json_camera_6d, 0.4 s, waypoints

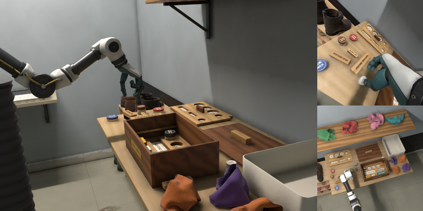R -124 -52 1360, -9 98 20, 90 -1 44, 32, tips 15 23 124, 24 71 125, 6 70 126, -10 40 66, -21 39 60. Base. Camera 476, -6 -96 -27
{"arm": {"position": [-0.124, -0.052, 1.360], "rotation": [-0.433, -0.220, 0.874, 0.897, -0.009, 0.442], "gripper": 0.032, "thumb": [0.015, 0.023, 0.124], "index": [0.024, 0.071, 0.125], "middle": [0.006, 0.070, 0.126], "ring": [-0.010, 0.040, 0.066], "little": [-0.021, 0.039, 0.060]}, "base": [0.000, 0.000, 0.000]}

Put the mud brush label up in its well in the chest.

{"arm": {"position": [-0.146, -0.053, 1.473], "rotation": [-0.479, -0.211, 0.852, 0.875, -0.036, 0.483], "gripper": 0.032, "thumb": [0.015, 0.023, 0.124], "index": [0.024, 0.071, 0.125], "middle": [0.006, 0.070, 0.126], "ring": [-0.010, 0.040, 0.066], "little": [-0.021, 0.039, 0.060]}, "base": [0.000, 0.000, 0.000]}
